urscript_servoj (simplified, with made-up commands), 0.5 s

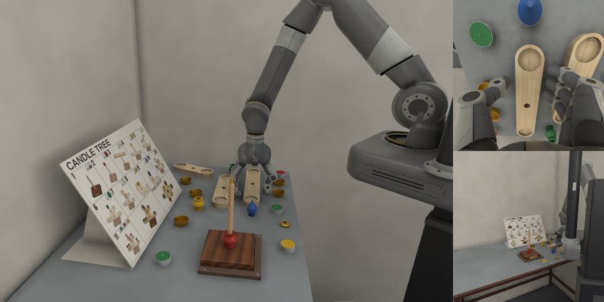R joints -12 38 9 122 -22 24 -11, 475 155 38, 0 0 -100, 77 63 0, 69, tips 0 -47 176, 30 45 178, 0 45 178, -30 45 178. Torso joints 783. Base. Camera -168 933 544, 66 -66 -34, -70 -71 3
servoj([-0.2155, 0.6715, 0.1584, 2.1217, -0.3825, 0.4271, -0.1976])
rq_move(139)
set_thumb([0.000, -0.047, 0.176])
set_index([0.030, 0.045, 0.178])
set_middle([0.000, 0.045, 0.178])
set_ring([-0.030, 0.045, 0.178])
set_torso([0.783])
set_base([0.000, 0.000, 0.0000])

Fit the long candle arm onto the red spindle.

servoj([-0.2283, 0.7058, 0.1442, 2.1135, -0.3829, 0.3933, -0.1788])
rq_move(185)
set_thumb([0.000, -0.027, 0.173])
set_index([0.030, 0.031, 0.177])
set_middle([0.000, 0.031, 0.177])
set_ring([-0.030, 0.031, 0.177])
set_base([0.000, 0.000, 0.0003])
